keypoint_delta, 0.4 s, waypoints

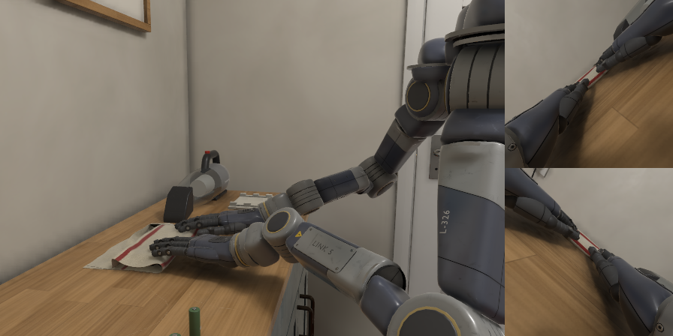R -80 335 865, -47 88 -1, -88 -47 -1, 29, tips 56 104 74, 27 143 97, 4 153 102, -18 145 97, -40 123 85. L -106 334 729, -41 88 23, 77 47 -43, 29, tips 55 -104 74, 26 -143 98, 5 -153 102, -18 -145 98, -40 -123 85. Base. Camera 1178, 0 16 99, 100 0 0

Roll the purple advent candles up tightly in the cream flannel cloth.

R446500514505503500497499500t500501500i500500500m500500500r500500500l500500500 L453502511504503497497499501t500501500i501497495m500500500r500500500l500500501 B500500500
